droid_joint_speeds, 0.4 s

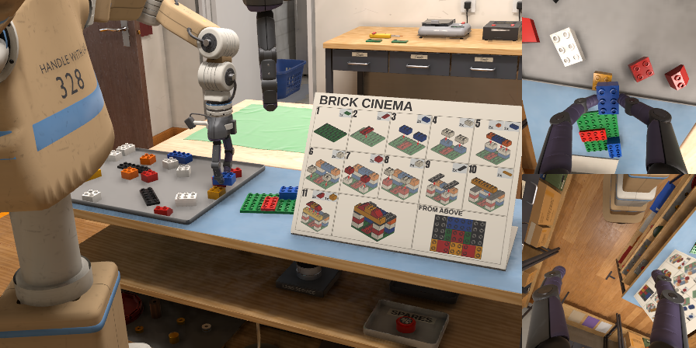R joints 136 14 -110 91 -84 44 71, 375 -163 410, 0 0 -100, 0 100 0, 126, tips 0 -74 146, 0 74 147. L joints 76 73 -104 106 -64 -11 14, 277 458 57, -1 0 -100, 30 95 -1, 24, tips 0 20 145, 0 -21 146. Torso joints 636. Base. Camera 356 -963 594, 1 93 -36, 100 -3 -5

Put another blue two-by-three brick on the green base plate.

[0.00, 0.00, 0.01, 0.01, 0.00, 0.00, 0.01, 0.00, 0.000, 0.000, 0.000, 0.000, 0.000, 0.000, -0.03, -0.51, 0.10, -0.62, -0.02, 0.14, 0.12, 0.92, 0.000, 0.000, 0.000, 0.000, 0.000, 0.000, 0.000, 0.000, 0.000, 0.000]
